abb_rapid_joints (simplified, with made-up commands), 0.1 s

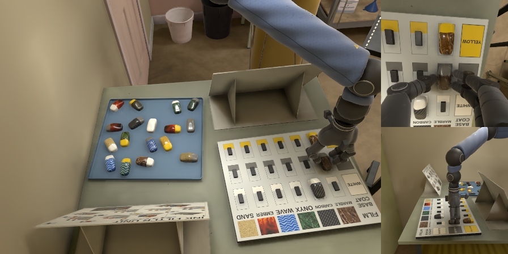R joints 89 25 -109 82 -69 3 54, 851 -106 50, -1 5 -100, -7 100 5, 33, tips 0 -28 176, 15 28 178, -15 27 178. Torso joints 843. Base. Camera 1343 -518 886, -61 -4 -79, 2 100 -6
MoveAbsJ [89.2,24.8,-108.7,82.5,-68.7,3.3,54.1], v10, fine, tool0;
g_MoveTo 32.7;
Set_thumb [0.0,-27.5,175.8];
Set_index [15.2,27.8,178.3];
Set_middle [-15.2,27.5,178.3];
Set_torso [843.1];
Set_base [0.0,0.0,0.0];

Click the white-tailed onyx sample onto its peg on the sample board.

MoveAbsJ [90.4,25.3,-108.0,83.6,-70.0,3.8,54.6], v150, fine, tool0;
g_MoveTo 39.8;
Set_thumb [0.0,-31.8,176.9];
Set_index [15.2,31.1,178.3];
Set_middle [-15.2,30.7,178.2];
Set_base [0.1,0.1,0.0];
